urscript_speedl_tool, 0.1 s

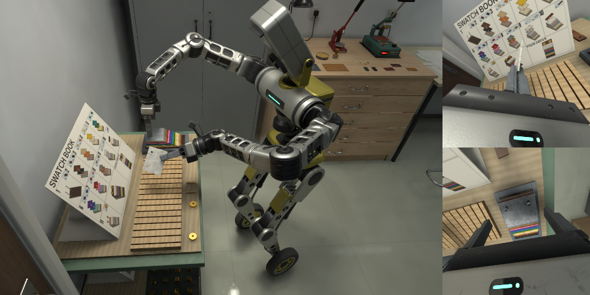R -258 786 1044, 0 100 -1, -5 1 100, 110. L -166 742 799, -94 32 -14, 9 60 79, 2. Base. Camera 915, 3 65 76, 100 -5 0

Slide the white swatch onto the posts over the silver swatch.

speedl(in_tool([-0.040, -0.131, -0.153, 0.02, 0.00, 0.61]), a=5) # right
rq_move(0) # right
speedl(in_tool([0.069, 0.111, -0.004, 0.29, 0.50, 1.26]), a=5) # left
rq_move(255) # left
set_base([0.000, 0.000, 0.00])
